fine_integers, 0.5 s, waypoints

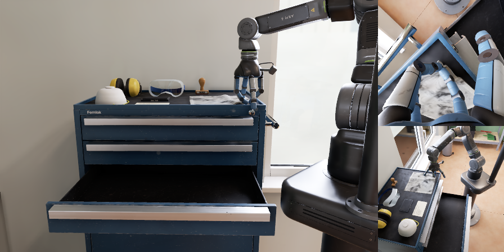R 439 -104 307, 0 0 -100, 66 75 -1, 0, tips 0 -8 144, 90 0 145, 0 5 142, -98 0 142. Camera -220 805 476, 71 -67 -23, -68 -73 0
43927,-10353,30745,-11119,-29351,99,0,0,-810,14355,9030,-1,14505,27,510,14171,-9821,0,14173

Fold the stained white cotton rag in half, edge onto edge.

43902,-10305,31689,-11128,-29378,-37,2597,0,-2334,14647,10873,0,13380,26,2268,14634,-11353,0,13004
